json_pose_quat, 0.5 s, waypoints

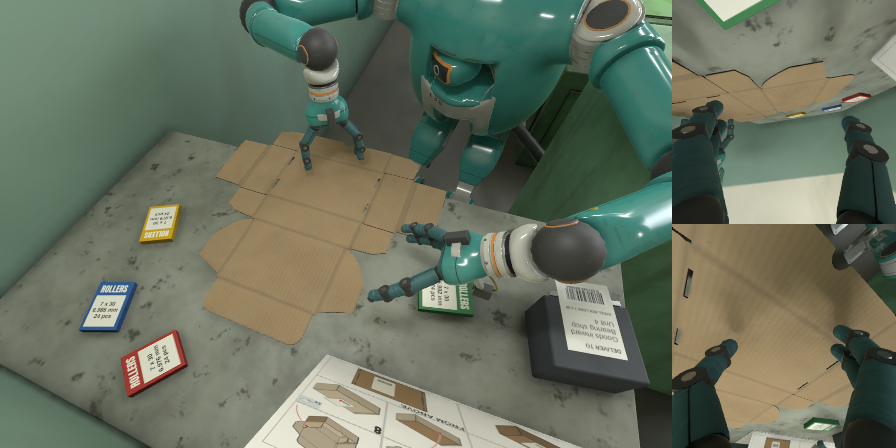R 472 -144 839, 11 16 -98, -78 62 2, 106, tips 0 -62 146, 12 61 147, -12 62 147. L 662 124 896, 20 -78 -59, 98 11 18, 126, tips 0 75 146, 12 -74 147, -12 -74 146. Base. Camera 920 217 1378, -45 -37 -81, -58 81 -5
{"right": {"position": [0.472, -0.144, 0.839], "rotation": [0.083, -0.431, 0.897, 0.049], "gripper": 0.106, "thumb": [0.000, -0.062, 0.146], "index": [0.012, 0.061, 0.147], "middle": [-0.012, 0.062, 0.147]}, "left": {"position": [0.662, 0.124, 0.896], "rotation": [0.386, 0.624, 0.639, -0.232], "gripper": 0.126, "thumb": [0.000, 0.075, 0.146], "index": [0.012, -0.074, 0.147], "middle": [-0.012, -0.074, 0.146]}, "base": [0.000, 0.000, 0.000]}

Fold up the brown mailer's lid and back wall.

{"right": {"position": [0.472, -0.144, 0.826], "rotation": [0.083, -0.428, 0.899, 0.048], "gripper": 0.110, "thumb": [0.000, -0.064, 0.145], "index": [0.012, 0.063, 0.146], "middle": [-0.012, 0.063, 0.146]}, "left": {"position": [0.664, 0.127, 0.894], "rotation": [0.396, 0.592, 0.656, -0.251], "thumb": [0.000, 0.075, 0.145]}}
